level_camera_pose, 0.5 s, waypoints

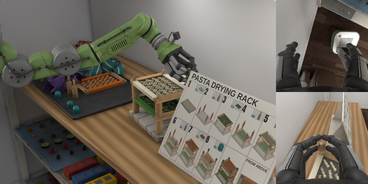R 155 579 1427, 62 58 -52, -66 3 -75, 0, tips 18 -8 146, 18 6 146, -18 18 146, -18 -19 147. L -945 735 1897, 0 100 0, 81 0 -58, 126, tips 18 74 147, 18 -74 147, -18 -74 147, -18 74 147. Base. Camera 803, -2 41 91, 100 5 0
R539645607562558448434503425000t500500500i500500500m500500500r500500500 L264684724500600500581500442126t500500500i500500500m500500500r500500500 B500500500

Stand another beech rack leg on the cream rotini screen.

R539636607563558449435503424042t500479501i500523501m500511500r500490500
